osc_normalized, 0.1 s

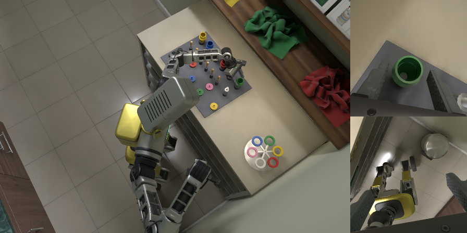R 280 -189 473, 0 0 -100, 0 -100 0, 110. L 435 510 102, 58 -28 -77, -43 -90 0, 59. Base. Camera 218 -345 1666, -7 32 -95, 97 24 1

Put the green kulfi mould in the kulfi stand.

[0.000, 0.000, 0.000, 0.000, 0.000, 0.000, -1.00, 0.011, -0.005, -0.016, 0.000, 0.000, 0.000, -0.07, 0.000, 0.000, 0.000]
